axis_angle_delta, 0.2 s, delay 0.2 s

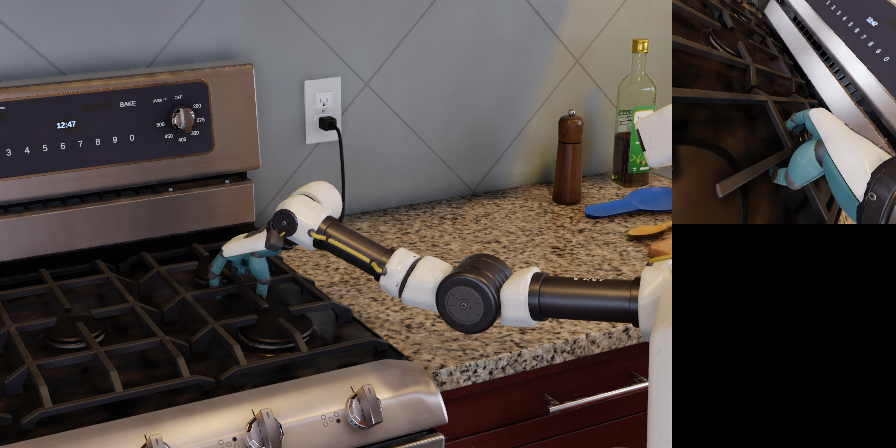R 778 -321 1060, 19 -6 -98, 98 -3 19, 50, tips 14 15 124, 24 81 125, 6 80 125, -10 40 62, -22 39 56. Camera 8 1244 1768, 34 -89 -32, -94 -35 -1

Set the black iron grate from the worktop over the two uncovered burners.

position: -0.2 0.1 2.9; rotation: 0.86 0.51 0.01 0.1; gripper: 5.0; thumb: 0.2 -0.1 0.1; index: 0.0 -0.2 0.0; middle: 0.0 -0.1 0.0; ring: 0.0 0.0 0.3; little: 0.0 0.0 0.3
